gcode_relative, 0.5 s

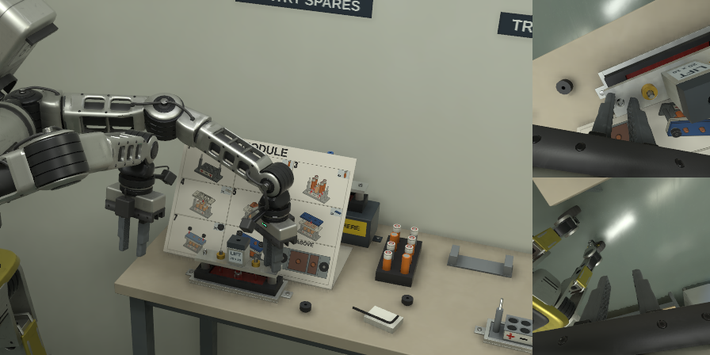R 348 27 196, -5 -17 -98, 95 -30 0, 32. L 602 210 76, 0 0 -100, -70 71 0, 19. Base. Camera 842 -1295 1078, -15 88 -46, 98 18 3

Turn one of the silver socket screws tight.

T2 G91 G1 X0.0 Y0.0 Z0.0 A-0.1 B-0.1 C59.9 S18.8
